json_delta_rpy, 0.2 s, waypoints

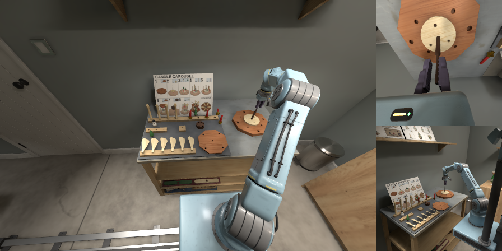R 633 -292 158, 0 0 -100, -14 99 0, 15. Base. Camera 19 181 661, 68 -3 -73, -5 -100 0

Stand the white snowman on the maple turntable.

{"arm": {"position": {"x": 0.1, "y": 1.0, "z": 12.0}}, "base": {"forward": 0.0, "left": -0.1, "turn_left": 0.0}}
